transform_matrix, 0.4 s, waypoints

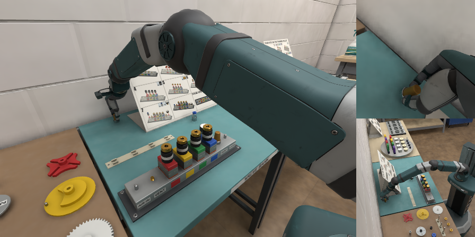R 752 -344 26, 0 0 -100, 89 -47 0, 7, tips 15 30 124, 16 60 125, 6 44 67. Base. Camera 238 138 360, 36 -80 -47, -92 -40 -2
matrix: 0.466 0.885 -0.003 0.752 0.885 -0.466 0.004 -0.344 0.002 -0.004 -1.000 0.026; gripper: 0.007; thumb: 0.015 0.030 0.124; index: 0.016 0.060 0.125; middle: 0.006 0.044 0.067
base: 0.000 0.000 0.000

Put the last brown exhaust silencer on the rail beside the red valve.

matrix: 0.466 0.885 -0.003 0.738 0.885 -0.466 0.003 -0.338 0.001 -0.004 -1.000 0.058; gripper: 0.000; thumb: 0.016 0.042 0.121; index: 0.018 0.049 0.122; middle: 0.006 0.045 0.063
